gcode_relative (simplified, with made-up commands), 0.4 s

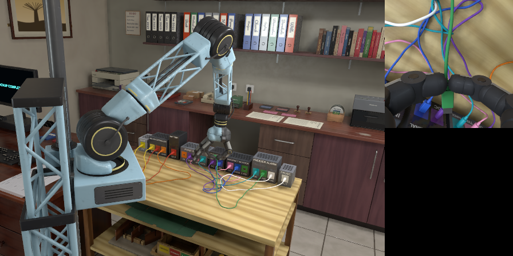R 626 362 928, -7 1 -100, -96 26 7, 0, tips 0 -14 158, 30 108 170, 0 9 160, -30 108 170. Base. Camera -5 -985 1565, 33 89 -31, 94 -34 4

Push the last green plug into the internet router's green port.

G91 G1 X62.5 Y-25.4 Z-15.1 A0.3 B-0.1 C-15.6 S0.5
